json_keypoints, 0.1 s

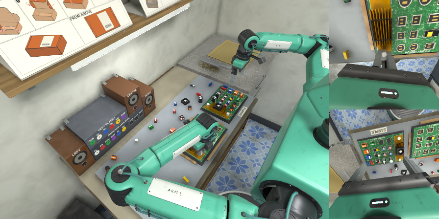R 424 -382 237, 0 1 -100, 0 100 1, 110. L 383 15 70, 0 0 -100, -26 -97 0, 15. Base. Camera 199 467 867, 45 -52 -73, -78 -62 -4
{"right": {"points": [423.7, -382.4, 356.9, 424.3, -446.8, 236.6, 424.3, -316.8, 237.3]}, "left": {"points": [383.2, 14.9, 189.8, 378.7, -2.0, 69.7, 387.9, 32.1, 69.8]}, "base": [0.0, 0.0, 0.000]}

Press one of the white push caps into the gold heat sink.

{"right": {"points": [423.9, -382.3, 356.9, 424.5, -446.7, 236.6, 424.5, -316.7, 237.2]}, "left": {"points": [383.0, 14.6, 180.7, 380.4, 5.2, 60.7, 385.7, 24.5, 60.7]}}
